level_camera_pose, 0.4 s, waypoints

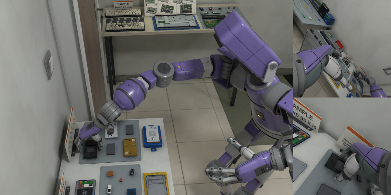R -251 1009 903, 0 100 0, -100 0 -7, 68, tips 15 5 124, 23 88 126, 6 88 125, -10 40 66. L 207 687 581, -65 31 69, 62 -31 72, 96, tips 15 12 123, 21 -106 124, 4 -106 125, -13 -107 122. Base. Camera 1029, 0 63 78, 100 1 0
R437752476500600500400500493068t500500500i500500500m500500500r500500500 L552672395435531569562469572096t500500500i500500500m500500500r500500500 B500500500

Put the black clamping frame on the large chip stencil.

R437752476500600500400500493054t500507500i500492500m500491500r500500499
